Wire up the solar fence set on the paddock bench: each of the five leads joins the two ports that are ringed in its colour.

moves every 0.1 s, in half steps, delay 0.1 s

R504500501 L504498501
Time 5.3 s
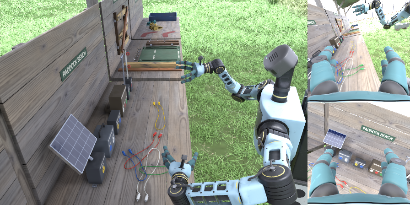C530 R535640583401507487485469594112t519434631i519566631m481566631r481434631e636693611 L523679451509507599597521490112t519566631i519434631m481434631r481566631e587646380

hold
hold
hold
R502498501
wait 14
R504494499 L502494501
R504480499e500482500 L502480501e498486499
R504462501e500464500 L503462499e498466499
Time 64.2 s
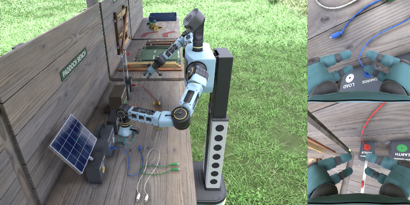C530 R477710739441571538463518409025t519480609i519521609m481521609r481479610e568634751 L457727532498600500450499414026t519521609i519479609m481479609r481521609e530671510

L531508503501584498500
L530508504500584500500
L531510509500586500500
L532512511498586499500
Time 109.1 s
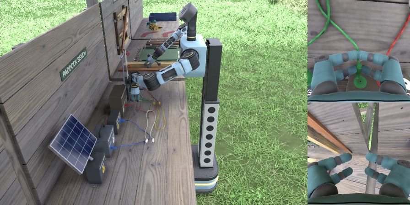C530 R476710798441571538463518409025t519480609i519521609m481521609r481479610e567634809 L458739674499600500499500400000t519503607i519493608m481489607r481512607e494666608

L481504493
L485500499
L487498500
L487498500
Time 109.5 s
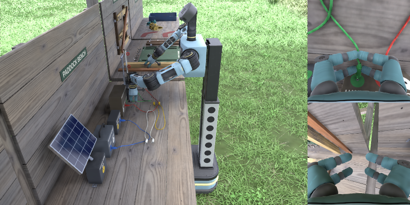C530 R476710798441571538463518409025t519480609i519521609m481521609r481479610e567633809 L455740673499600500502500400000t519503607i519493608m481489607r481512607e493666609

L488498498
L487500500
L485500499
L483500500
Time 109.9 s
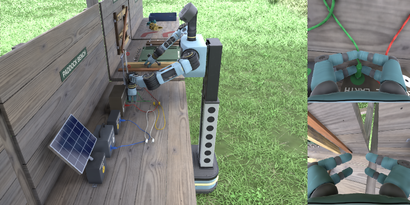C530 R476710798441571538463518409025t519480609i519521609m481521609r481479610e567634809 L453740673498600500502500400000t519503607i519493608m481489607r481512607e493666610

L481500500
L481498500
L477498498
hold
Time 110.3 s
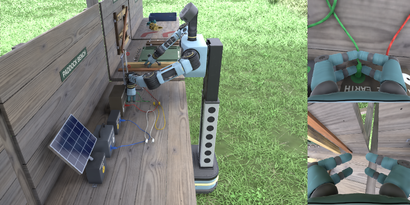C530 R477710798441571538463518409025t519480609i519521609m481521609r481479610e567634809 L451739673498600500502500400000t519503607i519493608m481490607r481512607e493666612

hold
hold
hold
L496500499
L503500499
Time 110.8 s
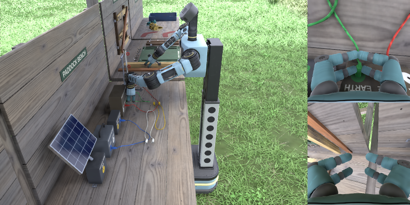C530 R477710798440571538463518409025t519480609i519521609m481521609r481479610e567634809 L450739673498600500502500400000t519503607i519493608m481490607r481512607e493666612

L505502498
hold
hold
L503500499
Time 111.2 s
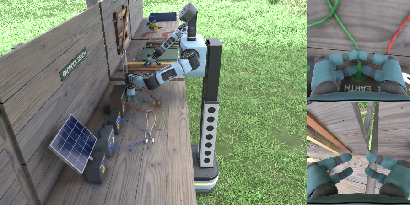C530 R476710798441571538463518409025t519480609i519521609m481521609r481479610e567634809 L451740673498600500502500400000t519503607i519493608m481490607r481512607e493666611

hold
Lt500486486m500521479
Lt500492492i500516484m500515486r500484486
Lt500506498i500501495m500502496r500497496
Lt500515501i500488500m500491501r500507501
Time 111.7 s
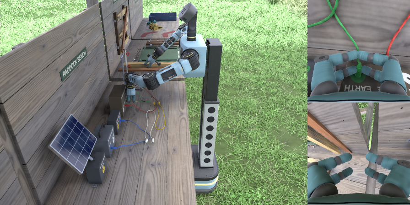C530 R476710798441571538463518409025t519480609i519521609m481521609r481479610e567634809 L451739673498600500502500400000t519504607i519493608m481489607r481512607e493666611

L501500498t500517502i500486501m500490502r500509501
L501500498t500514503i500485503m500489503r500509502
Lt500506502i500493502m500495502r500505502
Lt500501501i500498501
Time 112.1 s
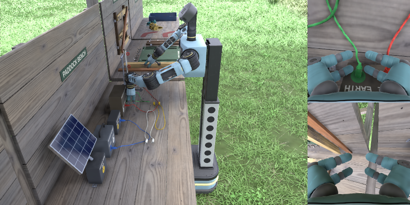C530 R476710798441571538463518409025t519480609i519521609m481521609r481479610e567634809 L450740673498600500502500400025t519521609i519480609m481479609r481521608e493666612

Lt500499500r500499500
Lm500501500r500499500
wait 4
L520472497
L541444493500498500500
L569428480500490500500
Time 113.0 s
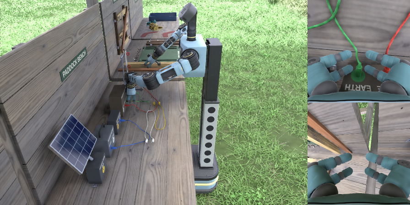C530 R476710798441571538463518409025t519480609i519521609m481521609r481479610e567634809 L452738673498600500502500400026t519521609i519479609m481479609r481521609e493666611

L582432461501478498500e514474424
L572456422501462498500
L551482387501450498500
L528502361501440498500
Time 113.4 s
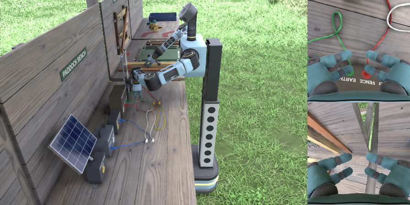C530 R476710798441571538463518409025t519480609i519521609m481521609r481479610e567633809 L464727665498600500517500401026t519521609i519479609m481479609r481521609e495662598

L514512352501434496500
L507514350501428496500
L502514350501424498500
L502514352501424498500e574476424
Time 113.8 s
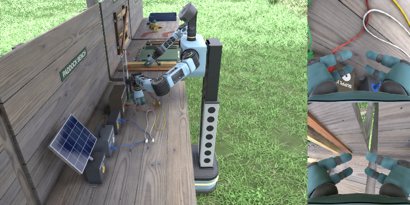C530 R476710798441571538463518409025t519480609i519521609m481521609r481479610e567633809 L466729640499600501554501416026t519521609i519479609m481479609r481521609e507660579

L500514351499424497500e570472436
L499514353498426499500
L499514353498430499500
L499514353500434500500
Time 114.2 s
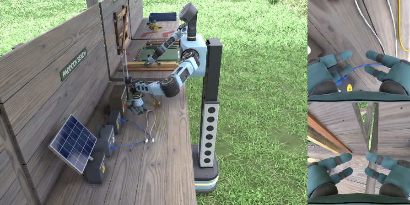C530 R476710798441571538463518409025t519480609i519521609m481521609r481479610e567633809 L466732615500600501585501448026t519521609i519479609m481479609r481521609e520656567

L499516353500440500500
L501526360500448500500
L501538373498458499500
L502554405498472499500
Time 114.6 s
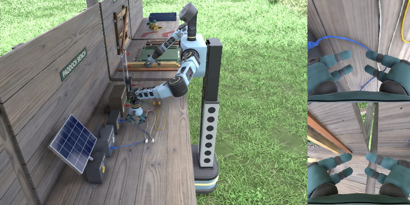C530 R476710798441571538463518409025t519480609i519521609m481521609r481479610e567633809 L466736590500600501598500481026t519521609i519479609m481479609r481521609e530653561

L501564437
L503562469
L502552488
L503532499
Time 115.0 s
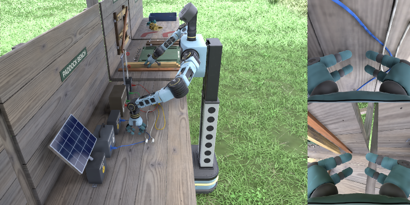C530 R476710798441571538463518409025t519480609i519521609m481521609r481479610e567634809 L465746579500600501599500490026t519521609i519479609m481479609r481521609e531654561

hold
hold
hold
hold
L504504518
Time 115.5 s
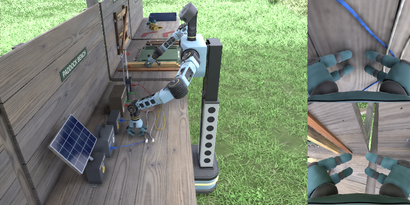C530 R476710798441571538463518409025t519480609i519521609m481521609r481479610e567634809 L466748579500600500599500490025t519520609i519479609m481480609r481520609e530656562

L504502537
L505502557m500499500
L504502565r500501501e482504509
L506502568
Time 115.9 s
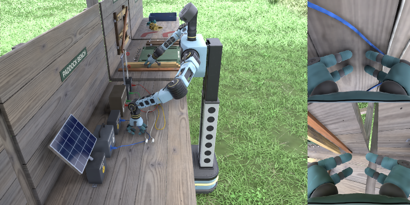C530 R476710798441571538463518409025t519480609i519521609m481521609r481479610e567634809 L466748585500600500599500490025t519520609i519480609m481480609r481520609e529657562

L503502569m500499501
L504502565t500501501
L505500553m500500501
L503484520
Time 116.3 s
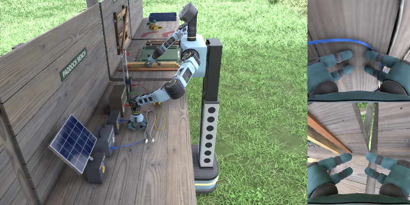C530 R476710798441571538463518409025t519480609i519521609m481521609r481479610e567634809 L466748596500600500599500490025t519520609i519480609m481479609r481520609e526658564

L502464482r500501501
L508436441500504500500
L519420416500506500500
L541430396500508500500
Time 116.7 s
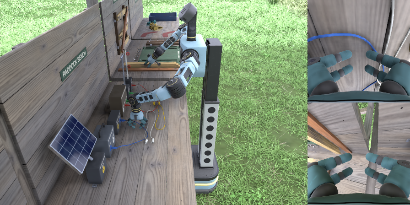C530 R476710798441571538463518409025t519480609i519521609m481521609r481479610e567634809 L467742592500600500599500488026t519521610i519479609m481479610r481521610e528655562

L560454385500508500500
L569478391r500500499
L564492404500504500500
L552498425
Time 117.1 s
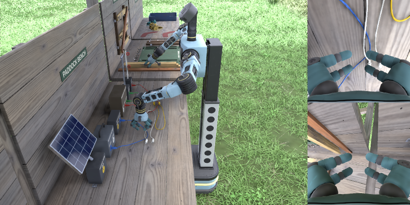C530 R476710798441571538463518409025t519480609i519521609m481521609r481479610e567634809 L476734574499600500599501484026t519521610i519479609m481479610r481521609e542646556

L539498444500502500500
L525498466501502498500
hold
hold
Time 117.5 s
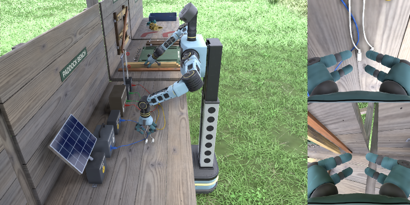C530 R476710798441571538463518409025t519480609i519521609m481521609r481479610e567634809 L482734565500600501599500483026t519521610i519479609m481479610r481521609e549642555

L502500501
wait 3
L501500503
hold
hold
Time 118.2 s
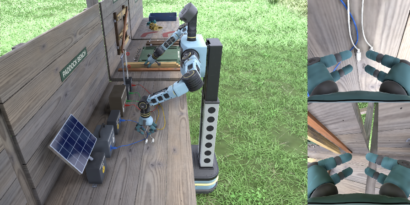C530 R476710798441571538463518409025t519480609i519521609m481521609r481479610e567634809 L483734564500600501599500483026t519521610i519479609m481479610r481521609e549642555

hold
L499502502514490496500
L499506502530482494500
L497508501541474491500
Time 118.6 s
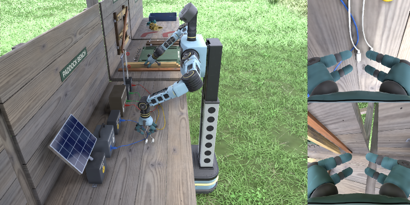C530 R476710798441571538463518409025t519480609i519521609m481521609r481479610e567634809 L482734565501600505599499486026t519521610i519479609m481479610r481521609e549642555

L496512501541474491500
L496526501530482494500
L498540499
L502550501
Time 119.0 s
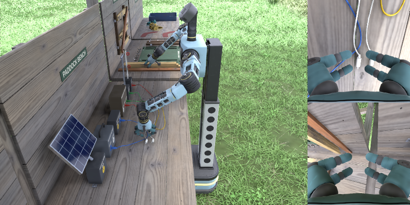C530 R476710798441571538463518409025t519480609i519521609m481521609r481479610e567634809 L482738565504596526600496498026t519521610i519479609m481479610r481521609e545645555

L502550501
L504542501
L502532501
L502520501
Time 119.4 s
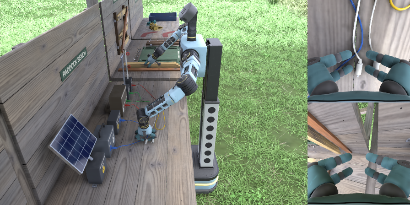C530 R476710798441571538463518409025t519480609i519521609m481521609r481479610e567634809 L482746565504596527600496499026t519521610i519479609m481479610r481521609e542648556

hold
Lm500499501
hold
L504504499
Lt500495500i500505500m500503502r500496501
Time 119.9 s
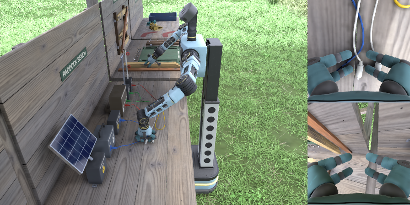C530 R476710798441571538463518409025t519480609i519521609m481521609r481479610e567634809 L481747566504596527600497499026t519521610i519479609m481480607r481521608e541649557

hold
Lt500494500i500505500m500503502r500496501
Lt500494500i500505500m500503502r500496501
Lt500495500i500505500m500504502r500496501
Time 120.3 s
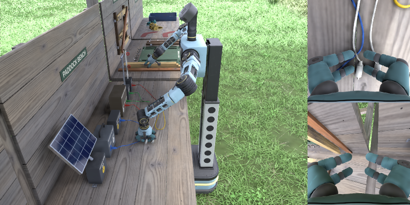C530 R476710798441571538463518409025t519480609i519521609m481521609r481479610e567634809 L481747566504596527600496499015t519515610i519484609m481483608r481517609e541649557

Lt500494500i500505500r500496501
Lt500494499i500505500m500504501r500495500
Lt500495499i500505500m500499501r500500501
Lt500495500i500505500r500501500
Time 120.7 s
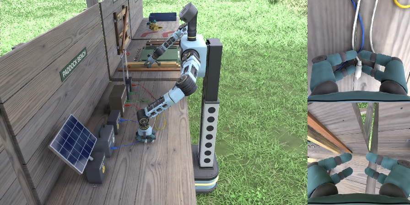C530 R476710798441571538463518409025t519480609i519521609m481521609r481479610e567634809 L481747566504596527600496499002t519508609i519490609m481487608r481513609e541649557

Li500505500
Lt500499499i500503498m500502500r500497499
Lt500498497i500505495m500505498r500494497
L503502499t500500498i500501497m500502500r500497499
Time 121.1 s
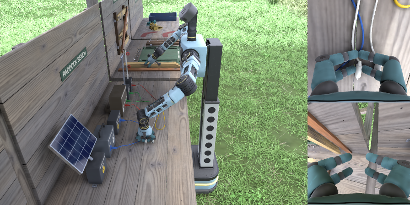C530 R476710798441571538463518409025t519480609i519521609m481521609r481479610e567634809 L481747566504596527600496499000t519506609i519493610m481487607r481514608e541649557

hold
Lr500498500
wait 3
L503500499
hold
L503498499
L503480499
L502462494
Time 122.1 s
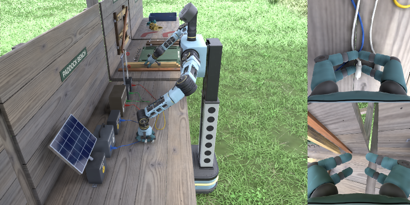C530 R476710798441571538463518409025t519480609i519521609m481521609r481479610e567634809 L482747566504596527600496499000t519506608i519492608m481487608r481513609e541649557

L498448476
L495446454
L492460432
L488478419
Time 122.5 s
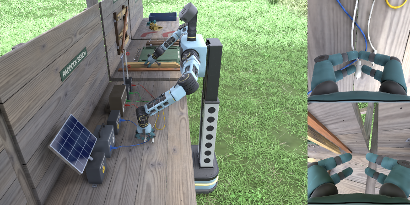C530 R476710798441571538463518409025t519480609i519521609m481521609r481479610e567634809 L481739561504596527600496499000t519506608i519492608m481487608r481513609e543647556

L488498413
L488514415
L491530423e447530517
L494542434e445542523
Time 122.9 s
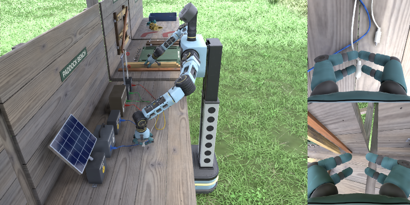C530 R476710798441571538463518409025t519480609i519521609m481521609r481479610e567634809 L479739546504596528600496499000t519506608i519492608m481487608r481513609e539649557

L494544451e448540526
L497540467
L500528483
hold
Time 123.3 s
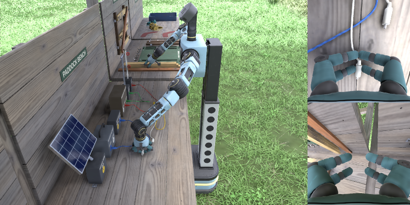C530 R476710798441571538463519409025t519480609i519521609m481521609r481479610e567634809 L477746538504596528600496499000t519506608i519492608m481487608r481513609e531656561

hold
hold
L502500501
Li500501500
Lt500503500i500498500m500499500r500500499
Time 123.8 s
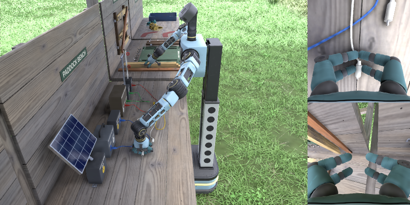C530 R476710798441571538463518409025t519480609i519521609m481521609r481479610e567634809 L477747537504596527600496499000t519506608i519492608m481487608r481513609e529657562

Lt500510501i500492501m500495501r500504500
Lt500513501i500488501m500493501r500507500
Lt500511501i500489501m500493501r500507500
Lm500493501
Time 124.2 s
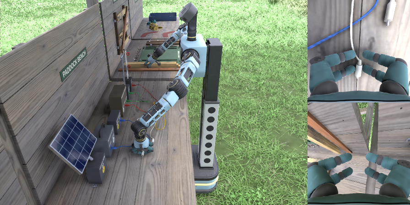C530 R476710798441571538463518409025t519480609i519521609m481521609r481479610e567634809 L477747537504596527600496499016t519516609i519484609m481484608r481517609e529657562

Lm500494502r500502500
Lm500495502
hold
Lm500496502
hold
Lm500496503
L500496500m500497503
L500470494489500502500
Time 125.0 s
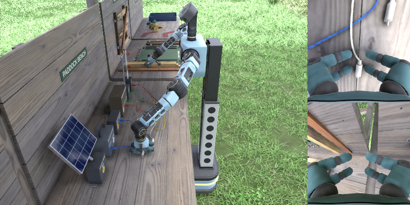C530 R476710798441571538463518409025t519480609i519521609m481521609r481479610e567634809 L478747537504596527600496499025t519520609i519479609m481479608r481521609e529657562

L500442489475500504500
L501426485462500506500m500501500
L502428488455500507500m500502499
L501450492466500507500m500503499
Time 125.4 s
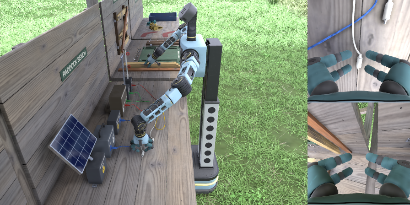C530 R476710797441571538463519409025t519480609i519521609m481521609r481479610e567634809 L477740535503599515600498499025t519520609i519479609m481477611r481521609e536650558

L499474497m500502499
hold
hold
hold
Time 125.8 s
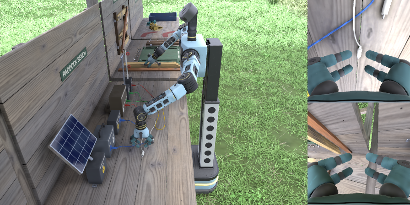C530 R476710798441571538463518409025t519480609i519521609m481521609r481479610e567634809 L477733534500600500600500499025t519520609i519479609m481479610r481521609e542645556

L506520513500498500500t500502500i500498500m500498500r500502501
L508542524
L506562525500496500500r500502500
L503568516
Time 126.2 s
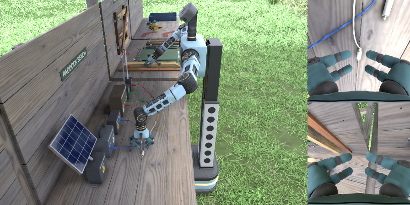C530 R476710798441571538463518409025t519480609i519521609m481521609r481479610e567634809 L477737535500600500600500500027t519522609i519478610m481478610r481522609e542646556

L504562508
L503548503500498500500
L502528501
hold
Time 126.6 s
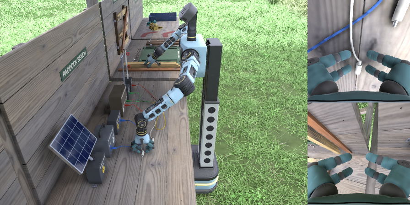C530 R476710798441571538463519409025t519480609i519521609m481521609r481479610e567634809 L477747537500600500600500502029t519522609i519478610m481477610r481523609e538650558

hold
hold
hold
Lt500495500i500505500m500505500r500495500
hold
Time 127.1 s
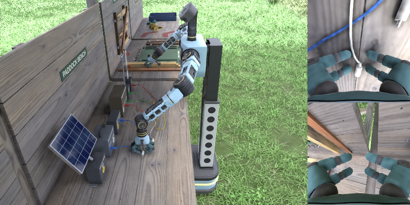C530 R476710798441571538463518409025t519480609i519521609m481521609r481479610e567634809 L477748537500600500600500502028t519522609i519478609m481477609r481522609e537651558

Lt500495500i500505500m500505500
Lt500495500i500505500m500505500r500496500
Lt500496501i500505501m500504501r500496501
Lt500496501m500504501r500496501
